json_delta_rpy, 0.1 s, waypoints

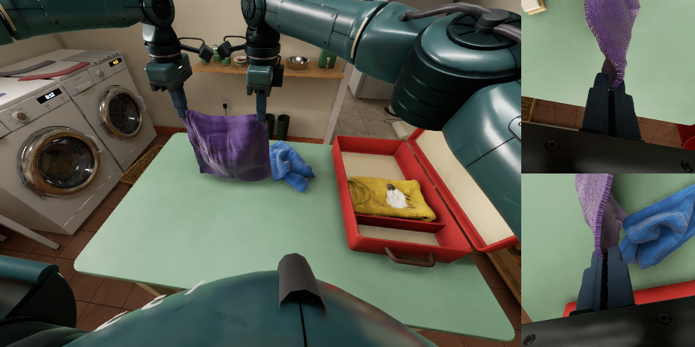R 544 76 261, 0 1 -100, 100 1 0, 3. L 539 279 258, 0 1 -100, -100 0 0, 3. Base. Head 9 46. Camera 109 12 507, 69 10 -72, 15 -99 0

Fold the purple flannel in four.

{"right": {"position": {"x": -0.7, "y": -0.3, "z": 0.4}, "rotation": {"roll": 0.3, "pitch": 0.3, "yaw": -0.3}, "grip": 0.01}, "left": {"position": {"x": -0.4, "y": -0.5, "z": 0.0}, "rotation": {"roll": -0.5, "pitch": -0.2, "yaw": 0.3}, "grip": 0.00}, "base": {"forward": 0.0, "left": 0.3, "turn_left": 0.0}, "head": {"pan": -0.2, "tilt": 0.0}}
